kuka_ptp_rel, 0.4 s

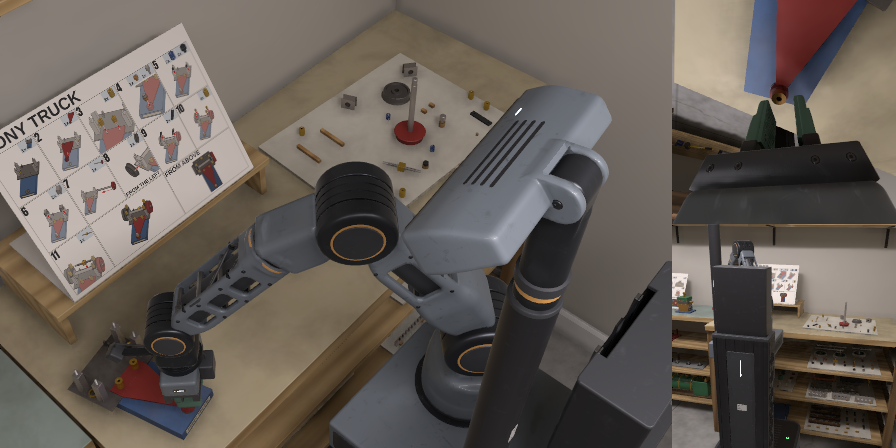R joints -44 29 108 0 43 0, 377 305 66, 0 0 -100, 70 -71 0, 26. Torso joints 505. Base. Camera -205 616 1186, 43 -49 -76, -75 -66 0

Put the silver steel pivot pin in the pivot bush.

PTP_REL {A1 8.77, A2 -12.51, A3 12.41, A4 -0.90, A5 0.25, A6 -13.45}
GRIP(28.1)
